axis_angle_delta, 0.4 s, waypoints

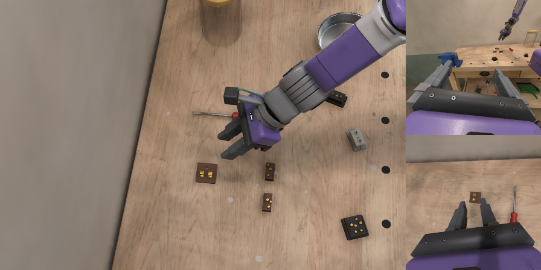R 169 -722 129, 24 -58 -78, -96 -28 -9, 32. L 410 48 217, 11 -99 -7, -96 -9 -28, 94. Camera 482 -663 970, -36 -12 -92, -14 99 -8

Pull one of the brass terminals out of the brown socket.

right position: 2.3 -1.8 -5.4; rotation: 0.62 0.39 -0.68 17.6
left position: 0.0 0.0 0.0
